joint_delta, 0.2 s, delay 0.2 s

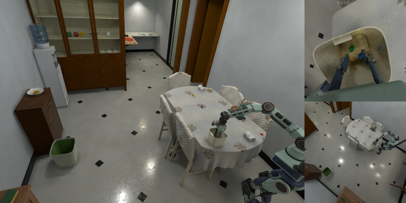R joints -9 68 53 74 -54 64 -10, 516 366 845, 0 0 -100, 97 -24 0, 48. Torso joints 365. Base. Camera -307 1501 2031, 76 -35 -55, -38 -92 6

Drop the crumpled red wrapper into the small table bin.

R506458517497531538486500
